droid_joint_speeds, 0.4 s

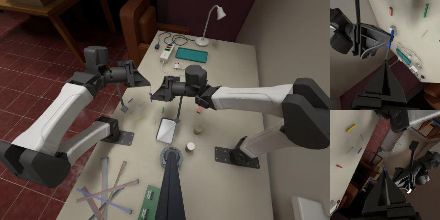R joints 56 -1 133 -28 59 40, 212 116 926, 5 98 -21, -68 19 71, 5. L joints 4 -49 142 25 41 23, 250 145 967, 52 -80 -31, 46 57 -68, 2. Camera -95 11 1388, 48 8 -87, 17 -99 0

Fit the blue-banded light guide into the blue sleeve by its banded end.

[0.00, 0.00, 0.00, -0.02, 0.01, 0.00, 1.00, 0.01, -0.02, 0.01, 0.01, 0.01, 0.00, 1.00]
